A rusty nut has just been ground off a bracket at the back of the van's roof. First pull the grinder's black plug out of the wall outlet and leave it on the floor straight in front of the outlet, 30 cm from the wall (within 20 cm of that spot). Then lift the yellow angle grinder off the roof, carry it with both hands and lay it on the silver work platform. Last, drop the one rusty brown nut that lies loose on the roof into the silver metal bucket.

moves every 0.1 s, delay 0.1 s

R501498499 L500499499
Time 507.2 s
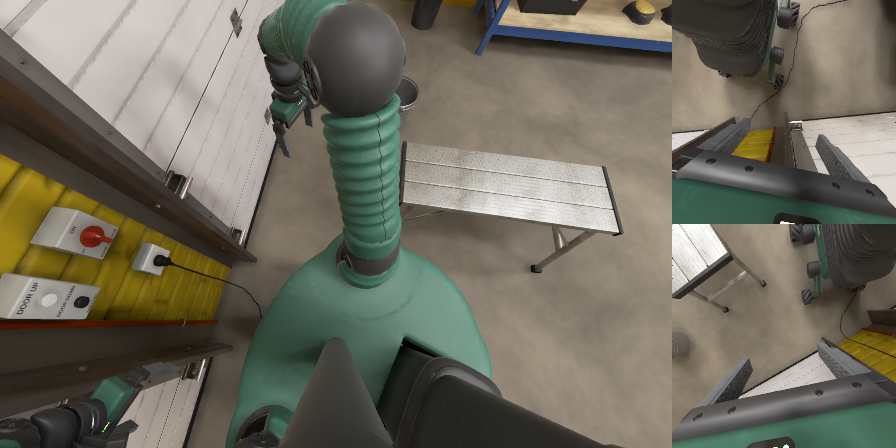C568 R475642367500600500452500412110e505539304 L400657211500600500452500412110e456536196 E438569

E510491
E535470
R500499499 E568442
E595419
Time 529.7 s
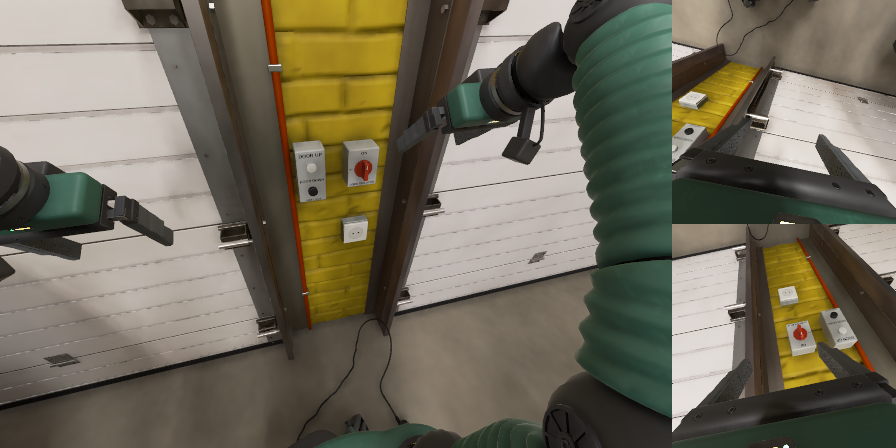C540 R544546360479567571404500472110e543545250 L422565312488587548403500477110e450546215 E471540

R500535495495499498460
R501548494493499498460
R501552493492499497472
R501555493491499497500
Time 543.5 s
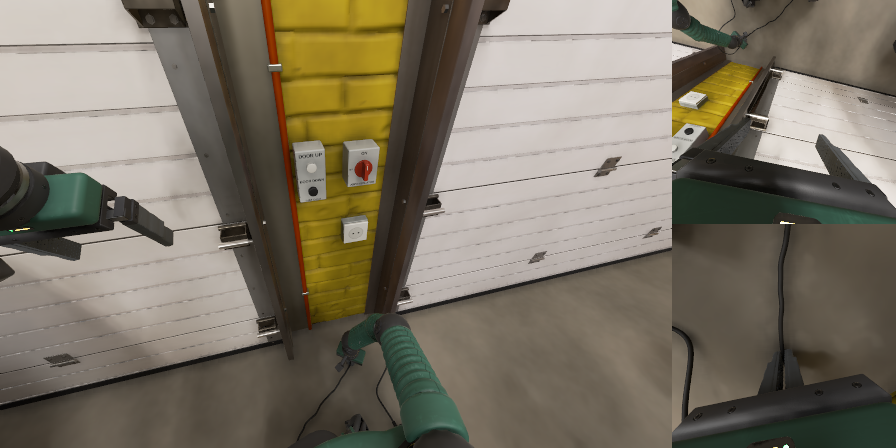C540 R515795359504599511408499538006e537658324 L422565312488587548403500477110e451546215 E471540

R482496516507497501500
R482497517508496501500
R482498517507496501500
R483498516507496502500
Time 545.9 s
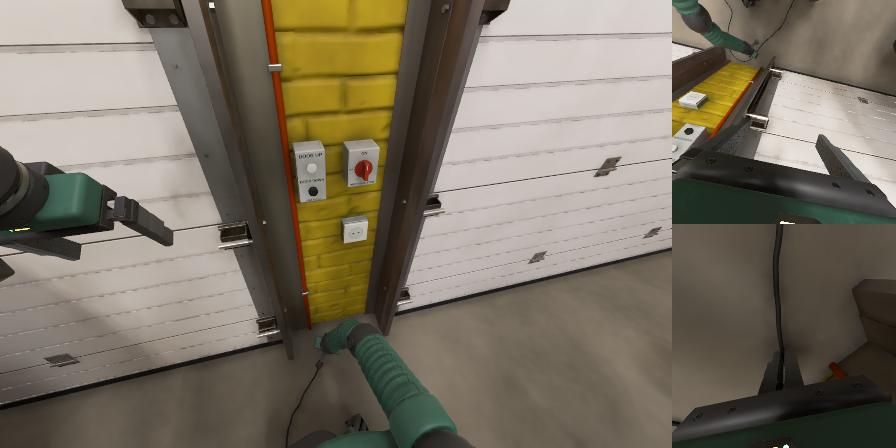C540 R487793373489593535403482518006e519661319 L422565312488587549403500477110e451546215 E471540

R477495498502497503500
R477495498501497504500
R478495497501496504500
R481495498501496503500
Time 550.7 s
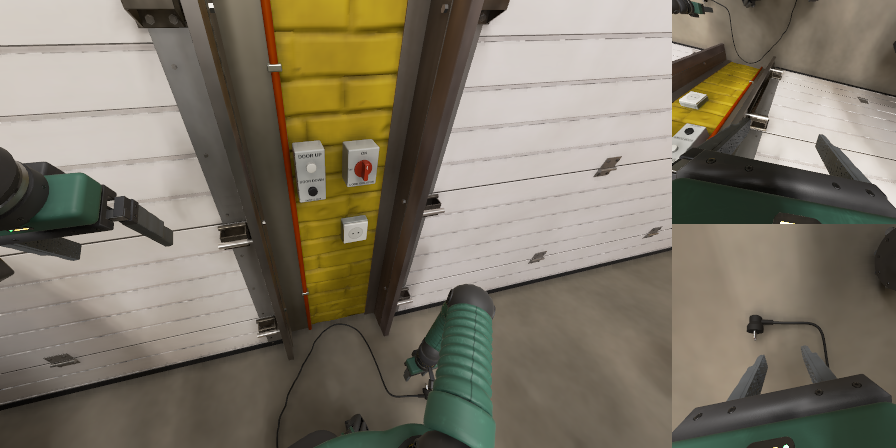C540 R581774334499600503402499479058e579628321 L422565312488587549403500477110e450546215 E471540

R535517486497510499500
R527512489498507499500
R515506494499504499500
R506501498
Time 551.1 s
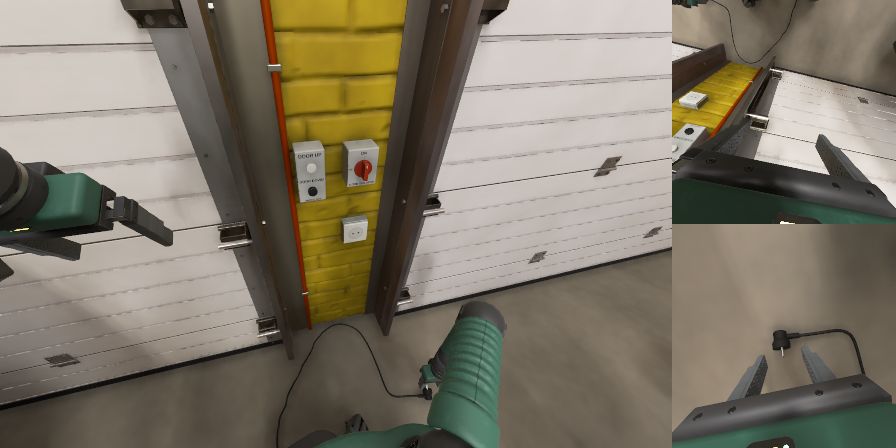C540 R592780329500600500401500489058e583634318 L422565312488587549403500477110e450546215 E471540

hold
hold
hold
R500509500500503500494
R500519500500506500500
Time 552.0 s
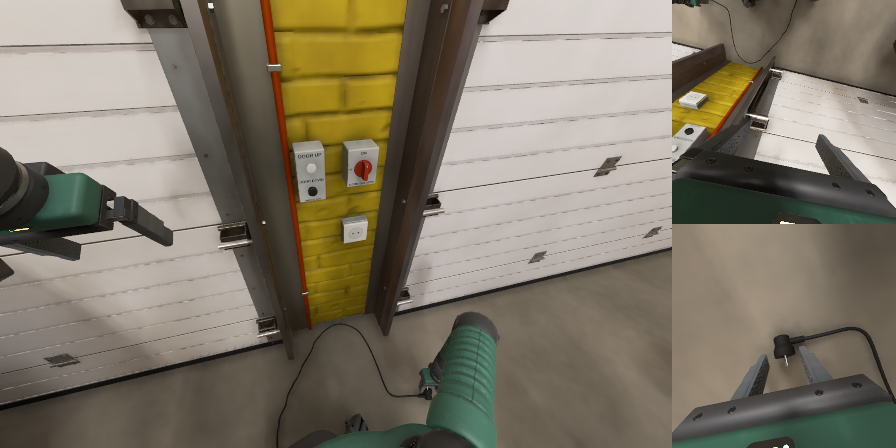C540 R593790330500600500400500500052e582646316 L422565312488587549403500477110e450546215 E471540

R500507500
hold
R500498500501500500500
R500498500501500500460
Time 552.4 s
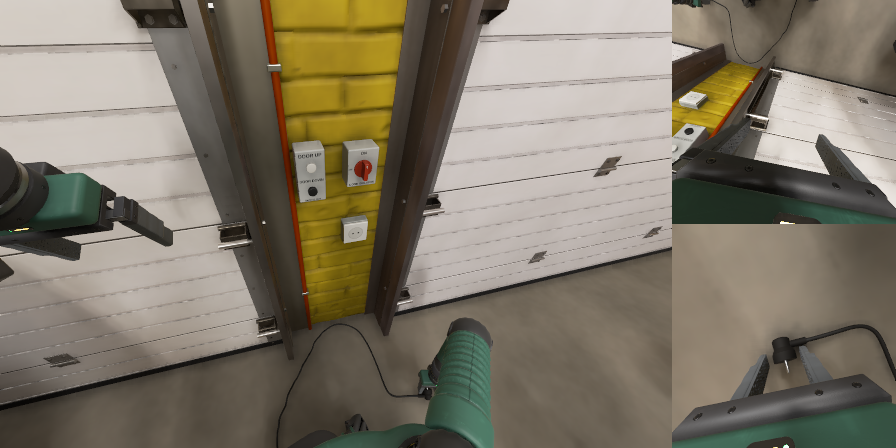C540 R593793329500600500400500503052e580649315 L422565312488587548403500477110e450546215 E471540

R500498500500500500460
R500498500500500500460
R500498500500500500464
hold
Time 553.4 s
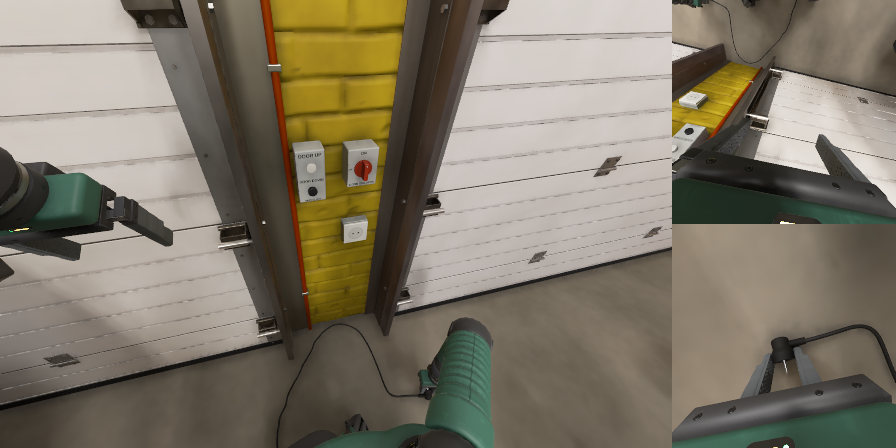C540 R590792331500600500400500501035e578647318 L422565312488587548403500477110e450546215 E471540

R468496511500490500500
R465497512500488500500
R462497513500486500500
R457498516500484500500
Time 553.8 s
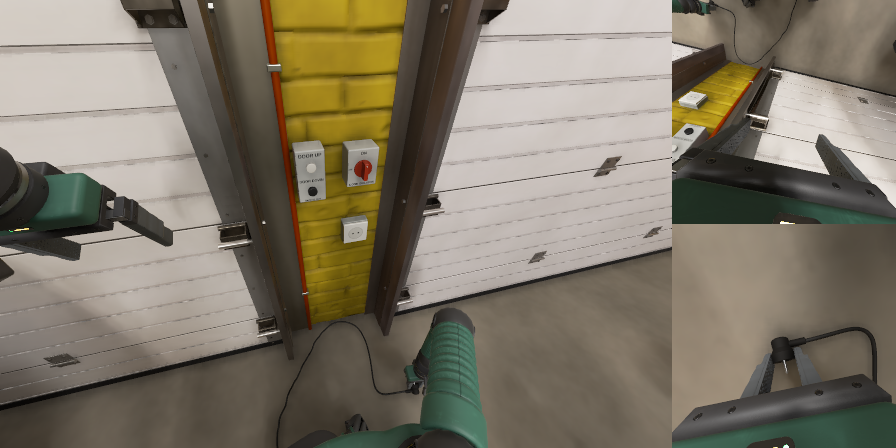C540 R576792335500600500401500486035e567646323 L422565312488587548403500477110e450546215 E471540

R453498517500482501500
R451498517500481501500
R452498517501480500500
R452498517501480500500
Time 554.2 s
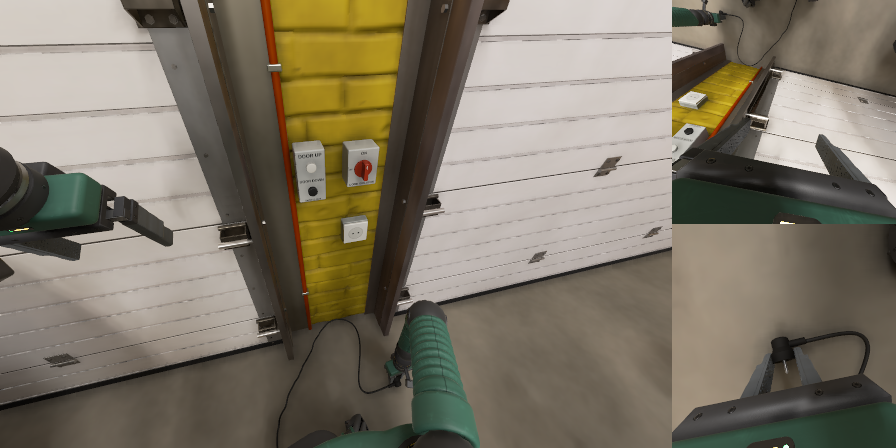C540 R560792342500600500407500464035e555646327 L422565312488587548403500477110e450546215 E471540

R452498517500480500500
R452498517500481500500
R452498517500481500500e457505496
R452498517501480501500e460507494
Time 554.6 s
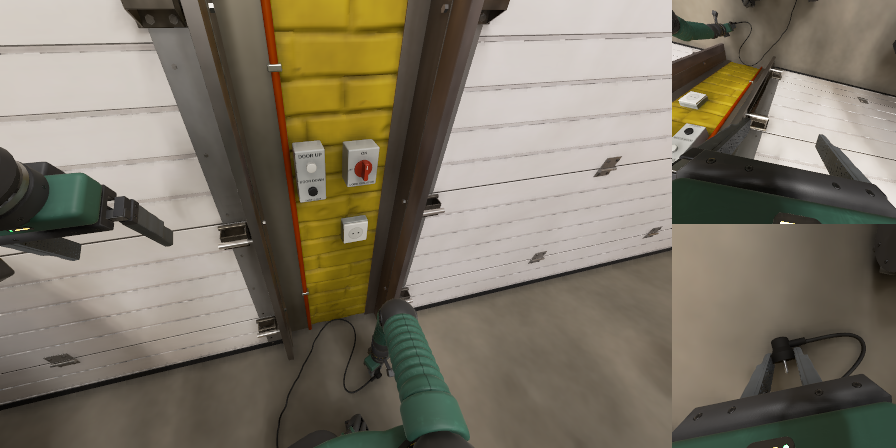C540 R537792350500600500423500436035e533648328 L422565312488587548403500477110e451546215 E471540

R453498516501482501500e467510493
R466498510501489500500e478507494
R482498503500498500500e489503496
R502498495500506500500e501498501
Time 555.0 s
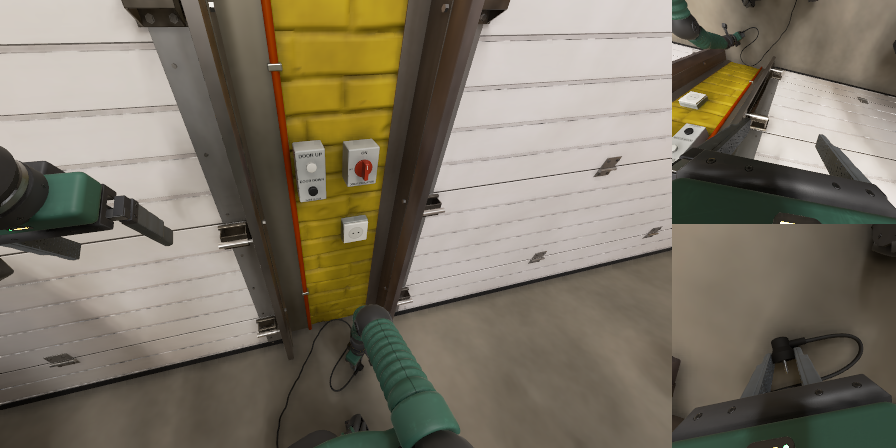C540 R521791355500600500438501422035e523650325 L422565312488587548403500477110e451546215 E471540

R516498489500513501500
R524498486500516501500
R525498486500516500500
R525498487500515499500
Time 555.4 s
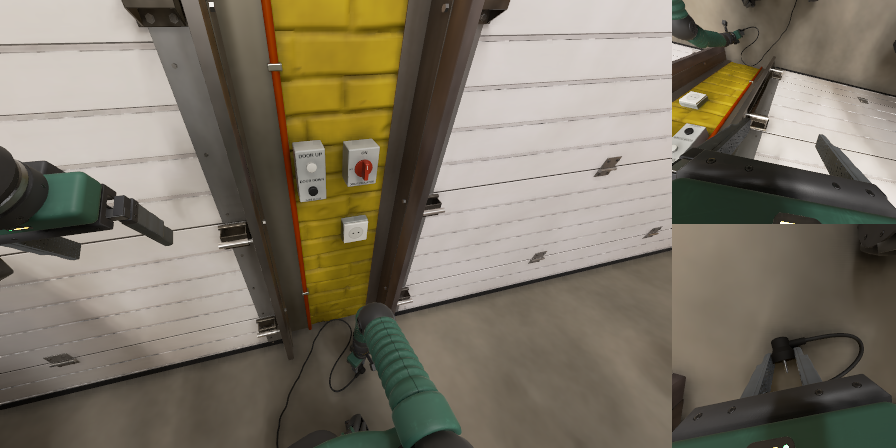C540 R527791351499600500425500434035e529648327 L422565312488587549403500477110e451546215 E471540

R525499487500516499500
R525499487500516500500
R524498486500516500500
R524498486500516500500
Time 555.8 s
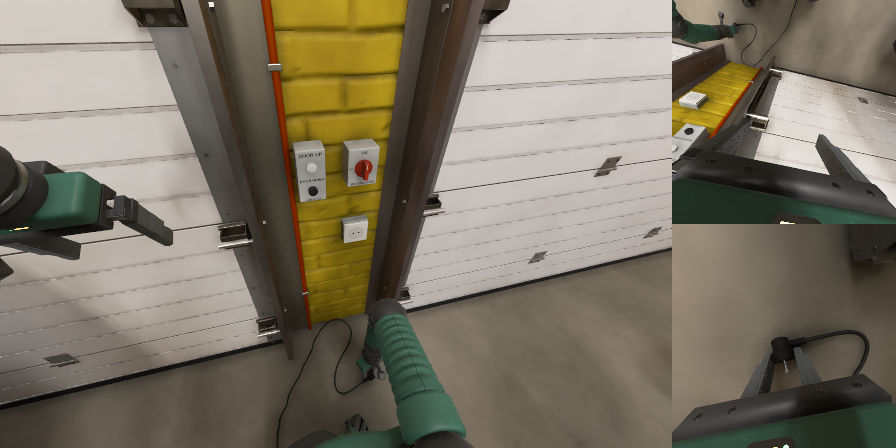C540 R538791345500600500412500453035e537646329 L422565312488587549403500477110e451546215 E471540

R525498486500515500500
R524499487500514500500
R522499488500514500500
R518499490500511500500
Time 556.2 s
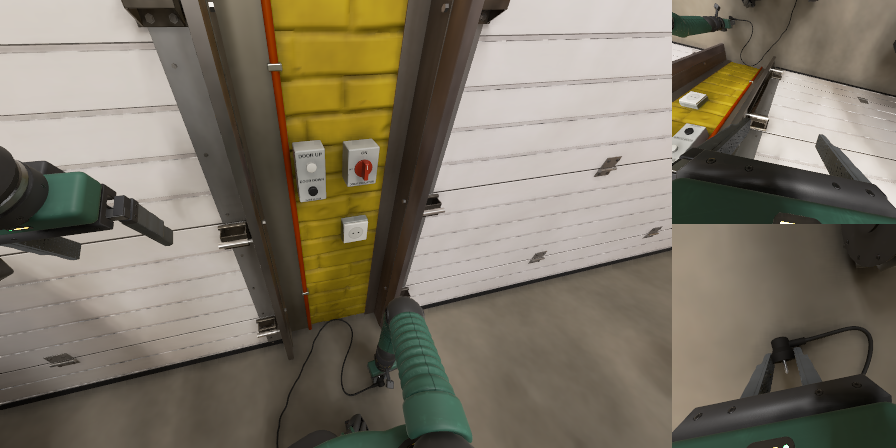C540 R546791340500600500404500471035e545646329 L422565312488587549403500477110e450546215 E471540

R514498492500508500500
R512498493500507500500
R511499494500507500500
R511499494500506500500
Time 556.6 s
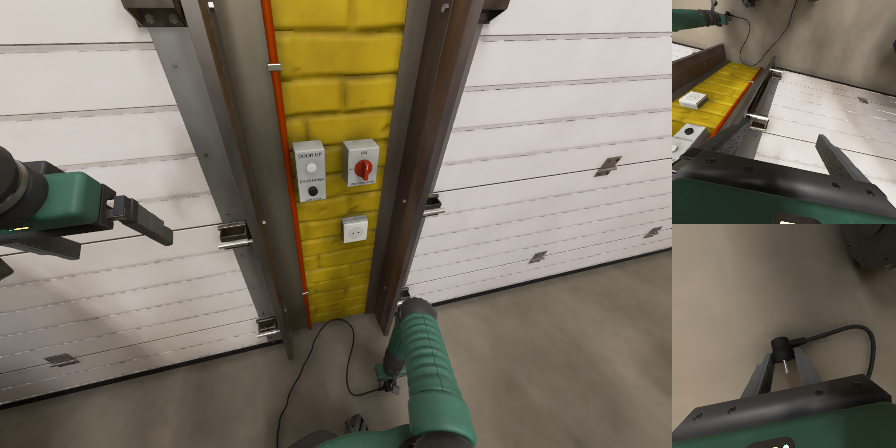C540 R553792336500600500401500484035e552645328 L422565312488587548403500477110e450546215 E471540

R511499493500505499500
R511500493500504499500
R511501494500503500500
R507500496
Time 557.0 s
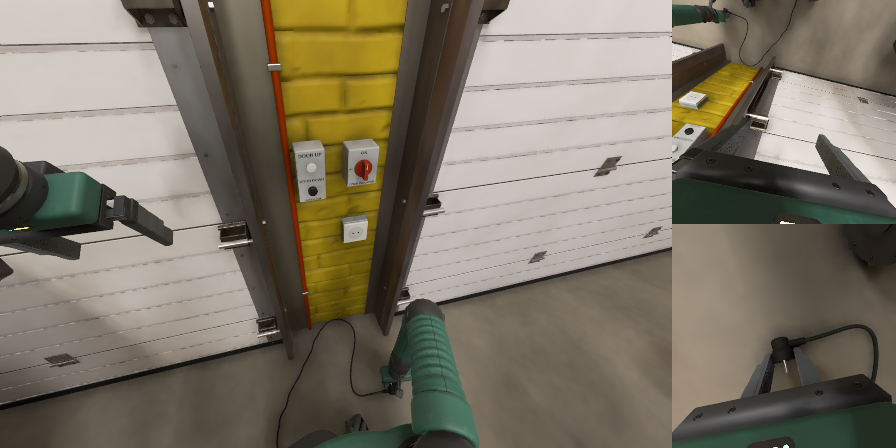C540 R558792333501600500400501492035e558646326 L422565312488587548403500477110e450546215 E471540

hold
hold
hold
R500499500500500500517
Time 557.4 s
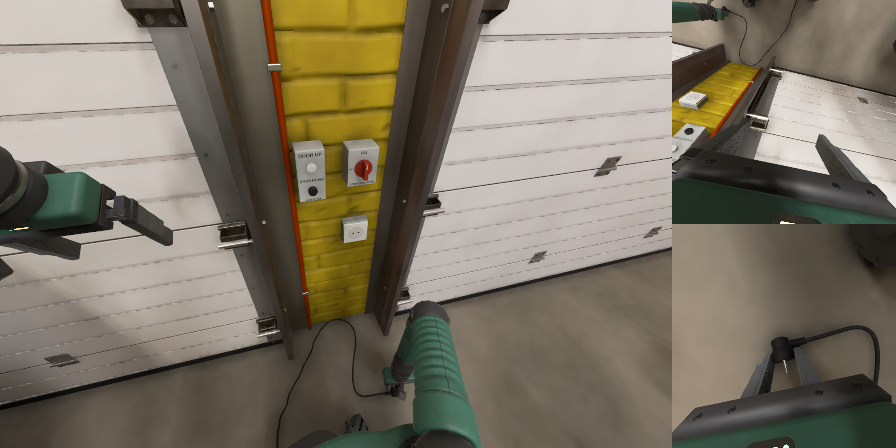C540 R559793332500600500400500493035e559646326 L422565312488587548403500477110e450546215 E471540

hold
hold
R500498500
R500489500500500500506
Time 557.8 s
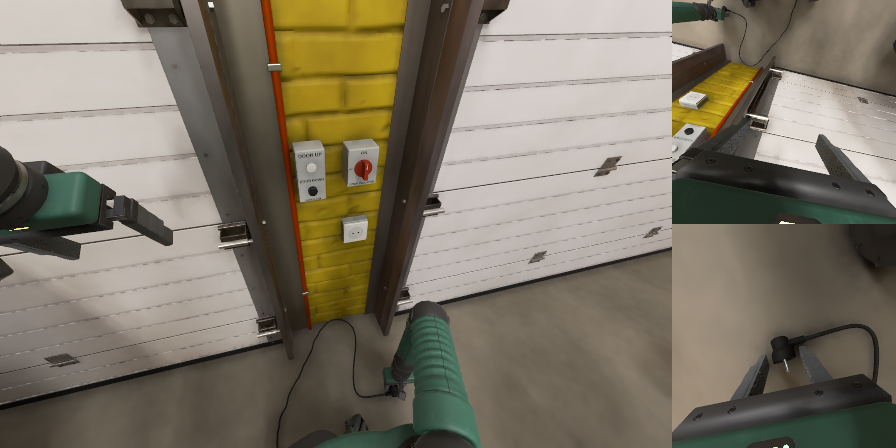C540 R559793333500600500400500493052e559647326 L422565312488587548403500477110e450546215 E471540

R500473500
R500463500
R500464500
R500474500500500500500
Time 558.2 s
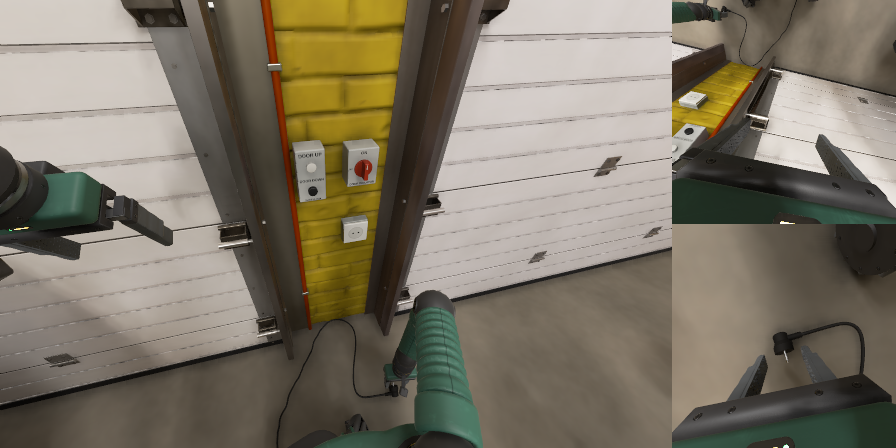C540 R559781333500600500400500493058e560634329 L422565312488587548403500477110e450546215 E471540

R501487500
hold
R500498499
hold
hold
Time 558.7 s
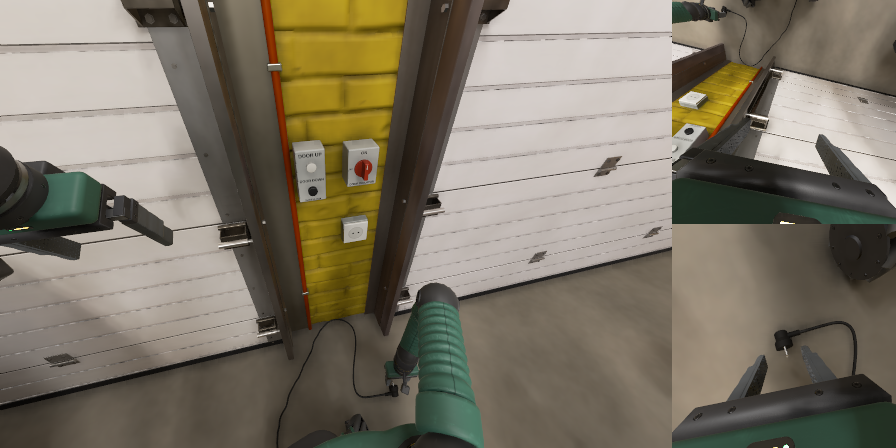C540 R559778333500600500400500493058e561631329 L422565312488587548403500477110e450546215 E471540

R496482503501499500540
R491464507502498500540
R488450510503497500540
R486445510503497501536
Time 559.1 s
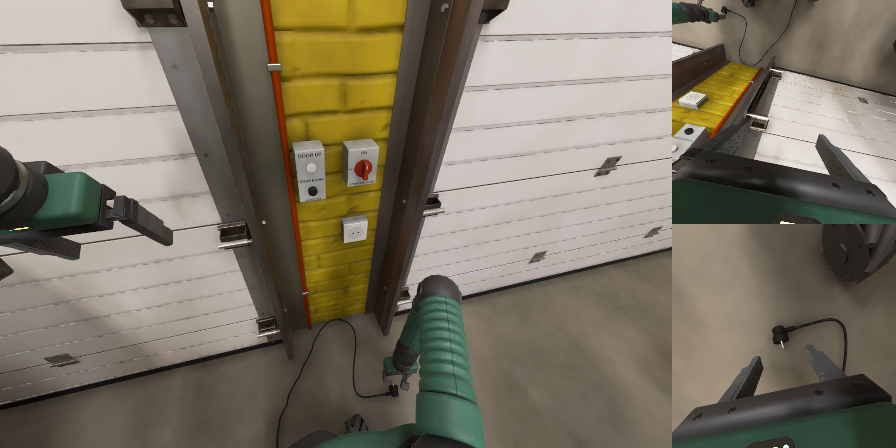C540 R557768334500600502400500491081e560624329 L422565312488587548403500477110e450546215 E471540

R485443511503497501500
R485443510502497501500
R485443510502497501500
R486442510503497501500
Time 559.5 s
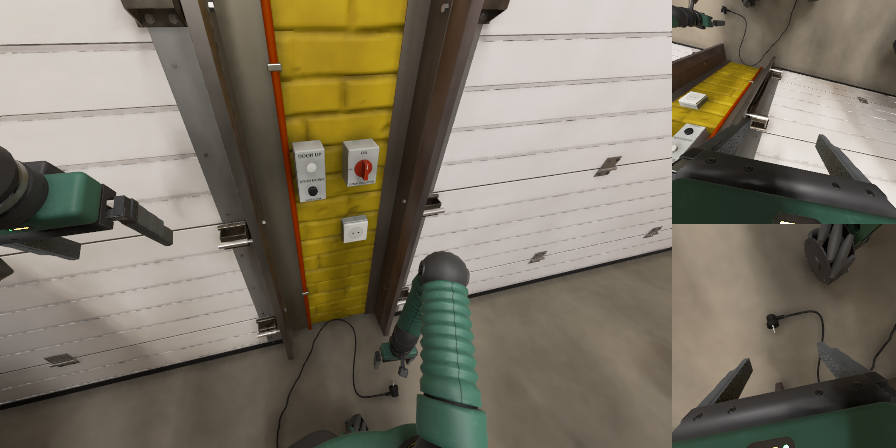C540 R551745339499600506401500487110e556602327 L422565312488587548403500477110e450546215 E471540

R486442511503497500500
R485442511503497500500
R485442511503497501500
R486442510503497501500
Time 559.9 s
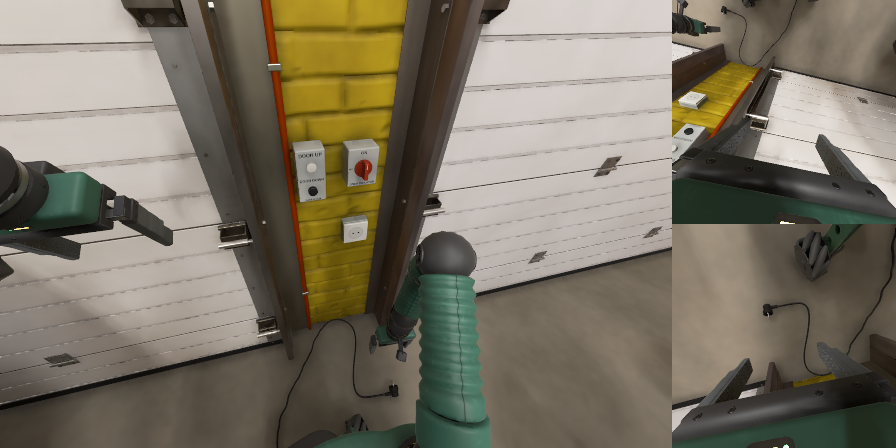C540 R545719344498599512402500482110e546576315 L422565312488587548403500477110e450546215 E471540

R488442509503497501500
R488441509503497501500e479462460
R490441509504497501500e481466458
R490441509505498501500
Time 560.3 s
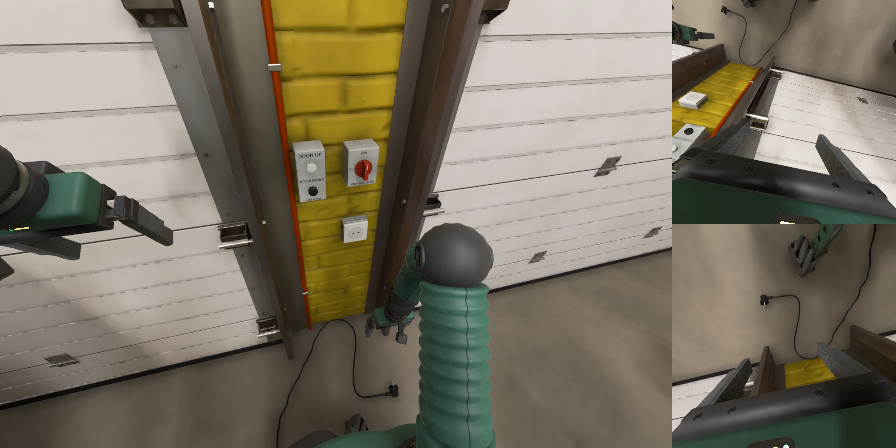C540 R540698347496599516402500478110e540563303 L422565312488587548403500477110e450546215 E471540

R492441508505498501500
R493440507504498501500
R494439507505498501500
R495439507506499502500
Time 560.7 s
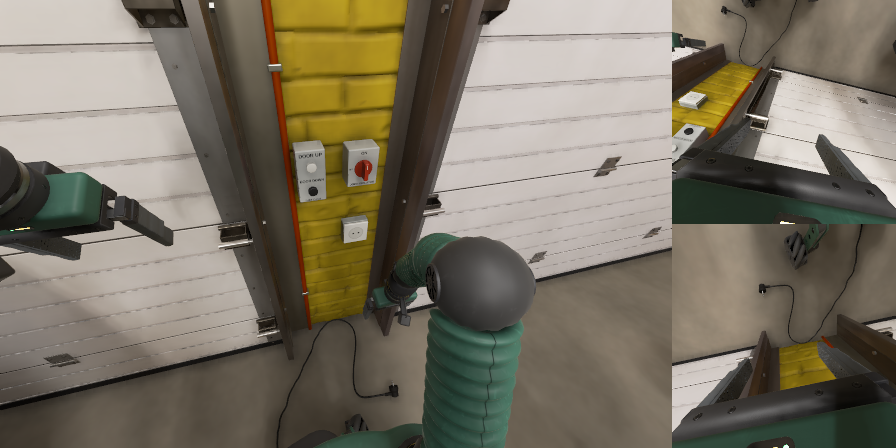C540 R537674351494597523403500475110e536552285 L422565312488587548403500477110e451546215 E471540

R496439507506499502500
R498440506506499502500
R499440505506498501500
R500439505507499502500
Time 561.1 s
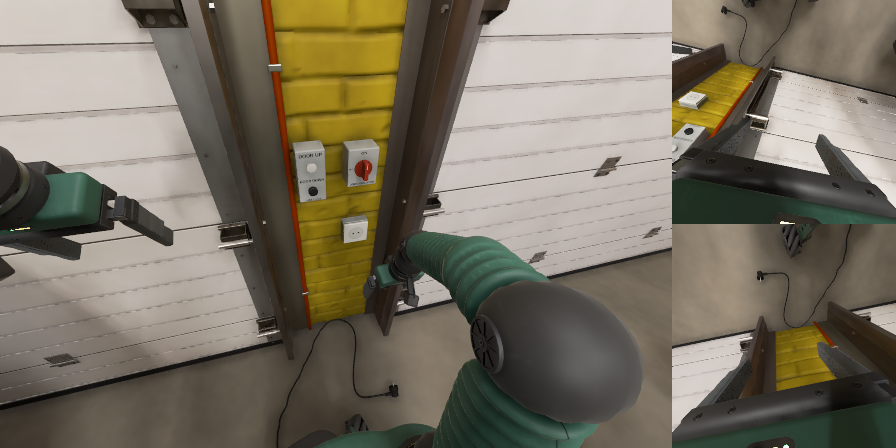C540 R536650354491594532404500474110e539546266 L422565312488587548403500477110e451546215 E471540

R501438505507499502500
R502439504507499502500
R503439504507500502500
R503439503508500502500
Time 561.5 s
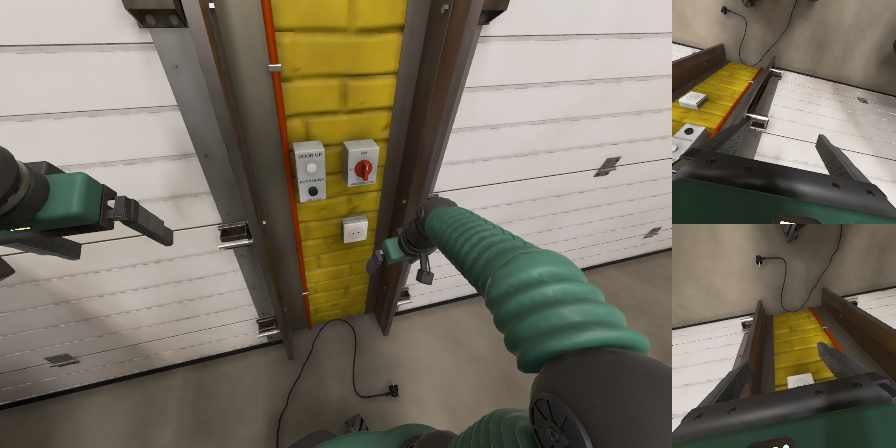C540 R537625356488590541404500472110e542545253 L422565312488587548403500477110e450546215 E471540

R504439503508500503500
R505440502508500503500
R506440502509500503500
R506440502509500502500
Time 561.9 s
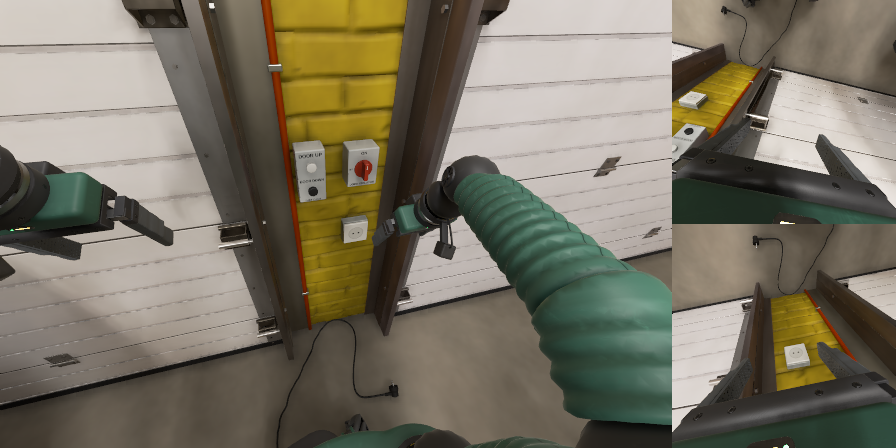C540 R538600357485585551404500472110e544546245 L422565312488587548403500477110e450546215 E471540

R506439502509500502500
R505439502508500502500
R505439502508500503500
R506440502509500503500
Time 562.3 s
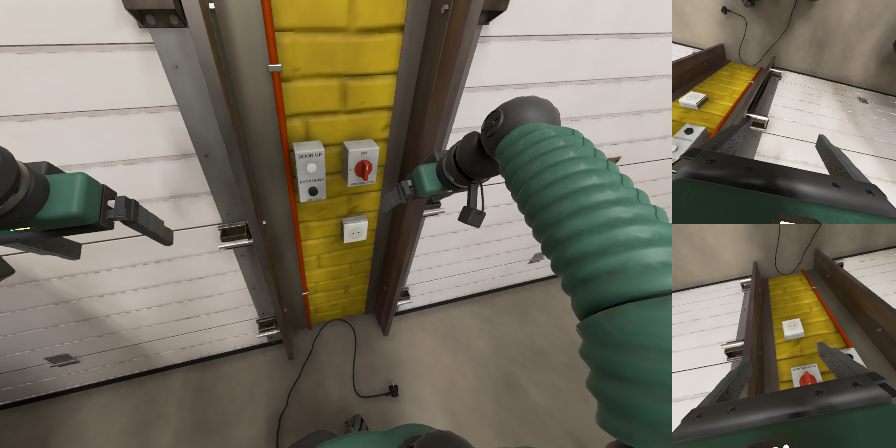C540 R541575358483577561404500472110e545546242 L422565312488587549403500477110e450546215 E471540

R506444502509499502500
R505448502508499502500
R504457502506500502500
R502467501505500502500
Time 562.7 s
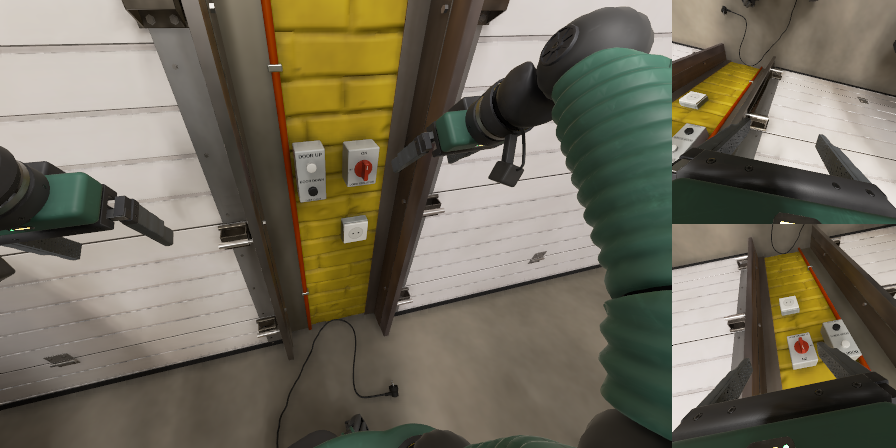C540 R543551359480569570404500472110e545546246 L422565312488587549403500477110e450546215 E471540

R501481501
hold
R500498500
hold
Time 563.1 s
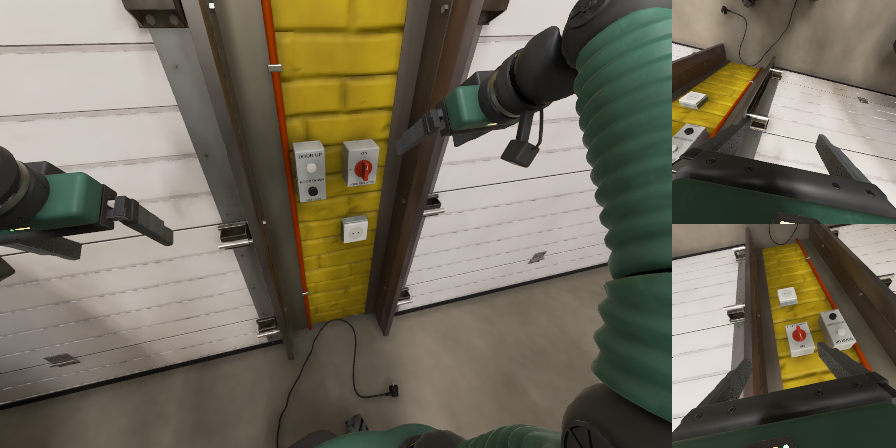C540 R544546359479567571404500472110e545546248 L422565312488587549403500477110e450546215 E471540

hold
hold
hold
R500499498
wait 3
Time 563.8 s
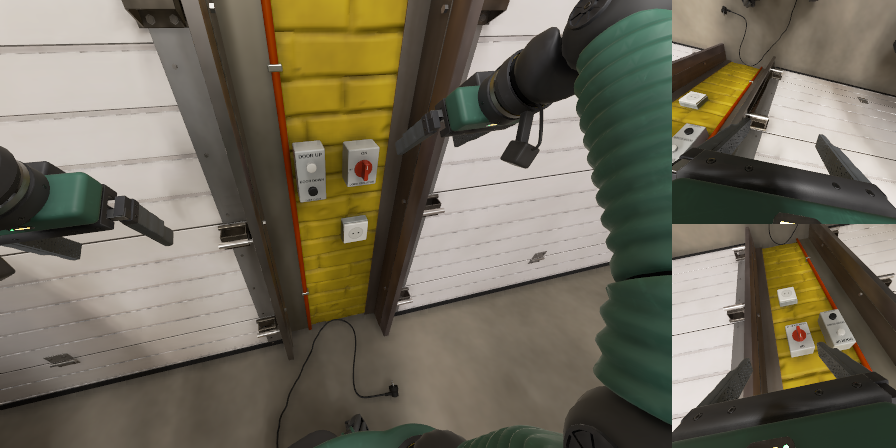C540 R544546359479567572404500472110e545546248 L422565312488587549403500477110e450546215 E471540

R500497499 L500498499
R500495499 L500495499
R500492499e499494500 L500492499e500494500
R500489499e499488499 L500489499e501488499
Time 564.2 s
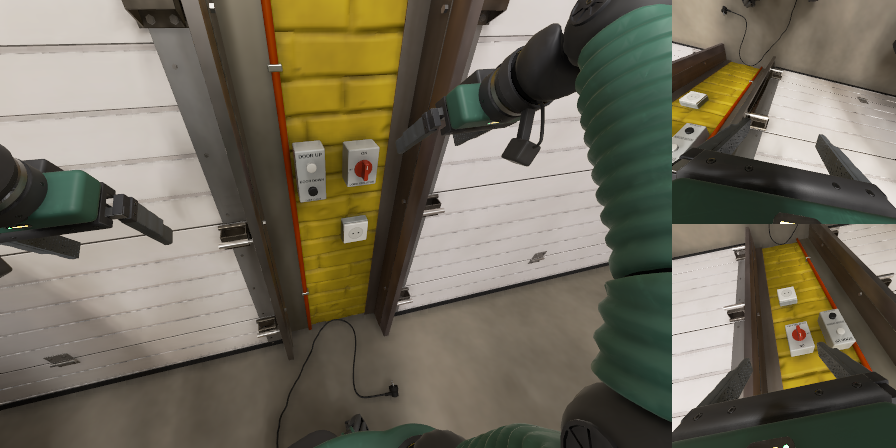C540 R544546359479567571404500472110e545546248 L422564312488587549403500477110e450546215 E471540

R500485498e500485498 L500485499e501484498
R500482498e500483499 L500482499e500483499
R500479499e500480500 L500479499e500480499
R500476499e500478501 L500477499e500478500
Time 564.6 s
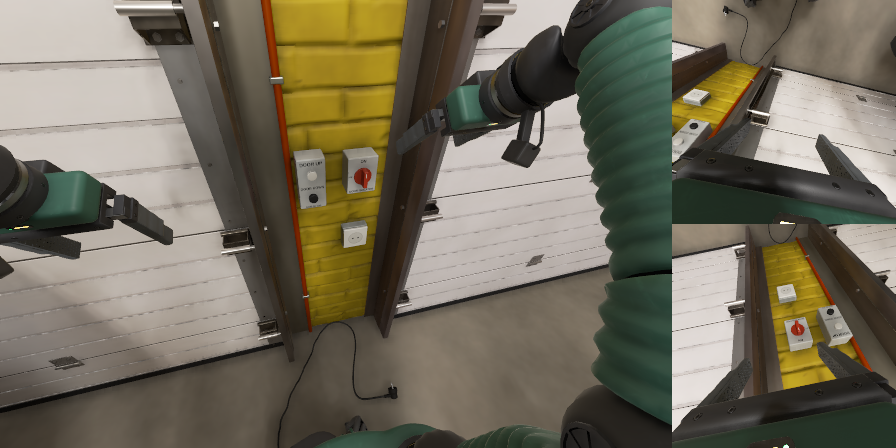C540 R544546359479567571404500472110e545546248 L422564312488587549403500477110e450546215 E471540

R500473499e500478503 L500474499e499478501
R500471499e499478504 L499472499e498479503
R500473499e499478503 L500473499e499479502
R500476499e500478500 L500476498e500478500
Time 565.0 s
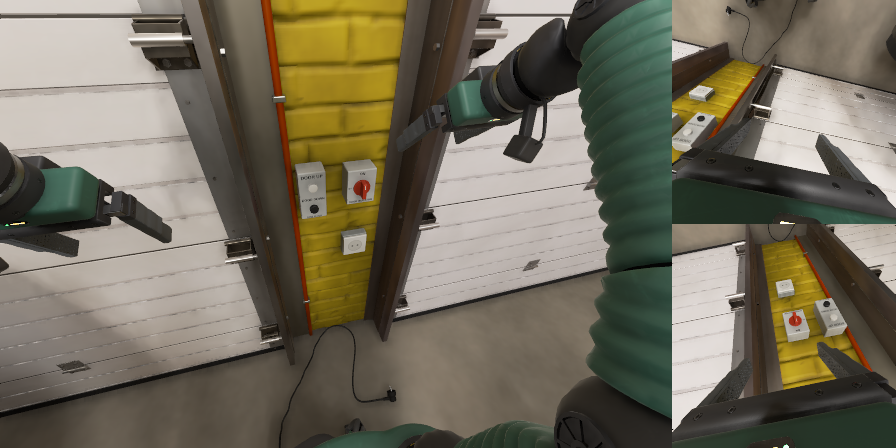C540 R544544359479567572404500472110e544546249 L422563312488587549403500477110e450546216 E471540

R500477498e500478500 L500477498e500478499
R500477498e500478500 L500477499e500478500
R500476499e500478500 L500476499e500478500
R500476499e500478500 L500476499e500478500
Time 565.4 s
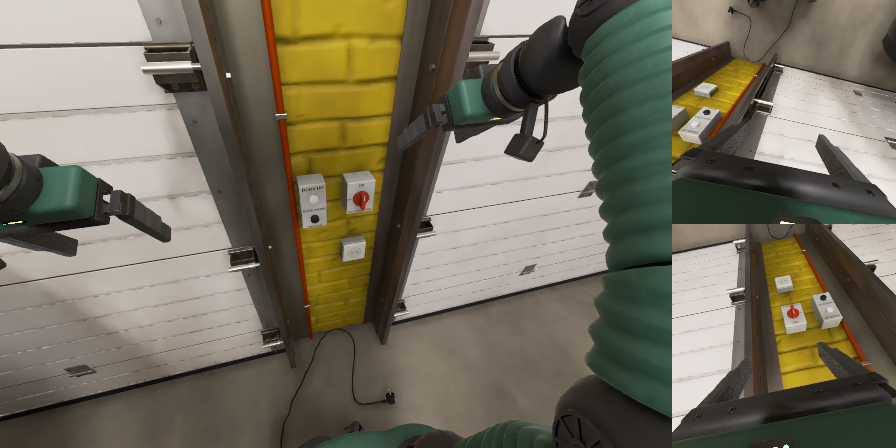C540 R544544359479567571404500472110e544546249 L422563312488587548403500477110e450546216 E471540

R500478499e500478499 L500478499e500478499
R500477499e500478499 L500478499e500478499
R500476499e500478500 L500476498e500478500
R500476498e500478500 L500476498e500478500
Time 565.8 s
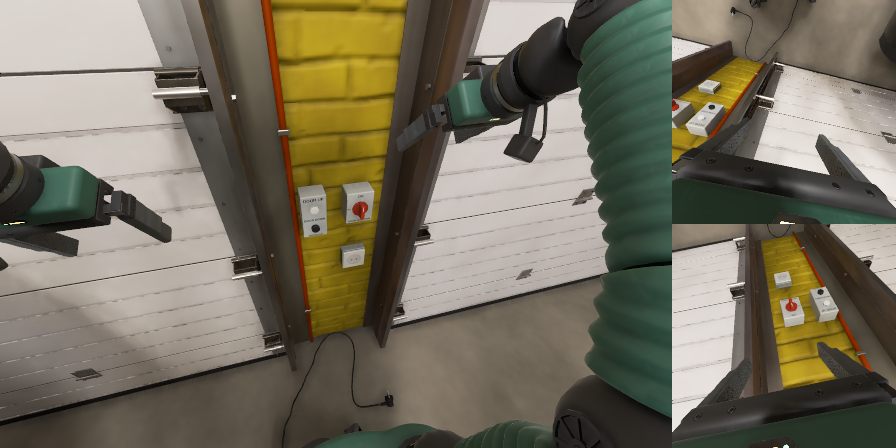C540 R544545359479567572404500472110e544547249 L422563312488587548403500477110e450547216 E471540

R500478498e500479499 L500478499e500478499
R500476499e500478500 L500477499e500478500
R500476499e500478500 L500476499e500478500
R499477499e500478499 L500477499e500478499
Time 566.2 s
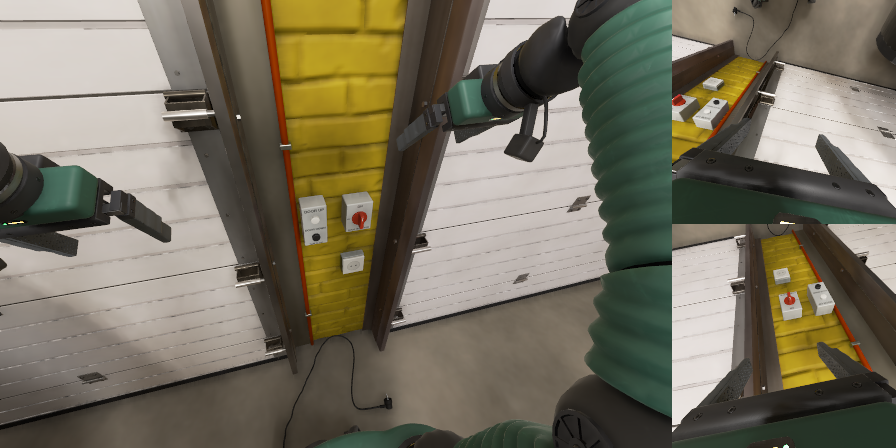C540 R544544359479567571404500472110e544546249 L422563312488587549403500477110e450546216 E471540

R500477498e500478500 L500477499e500478500
R500476498e500478500 L500477498e500478499
R500475498e500478501 L500476498e500478500
R500477499e500478500 L500476499e500478500
